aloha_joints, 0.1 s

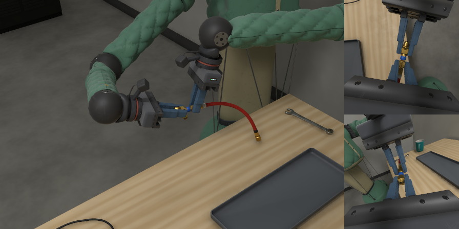R joints 49 47 -28 81 -50 100 -71, 806 -375 987, -26 91 -32, 96 28 1, 15. L joints 93 1 -86 79 -94 76 4, 794 -334 991, 17 -29 -94, -96 -27 -9, 16. Torso joints 574. Camera 1721 -398 1663, -80 0 -60, 4 100 -5
[1.628, 0.011, -1.504, 1.377, -1.648, 1.319, 0.072, 0.14, 0.861, 0.819, -0.481, 1.405, -0.878, 1.752, -1.245, 0.14, 0.574]

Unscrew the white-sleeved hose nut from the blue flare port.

[1.541, 0.001, -1.395, 1.249, -1.413, 1.386, -0.007, 0.00, 0.863, 0.818, -0.481, 1.403, -0.876, 1.759, -1.249, 0.00, 0.574]
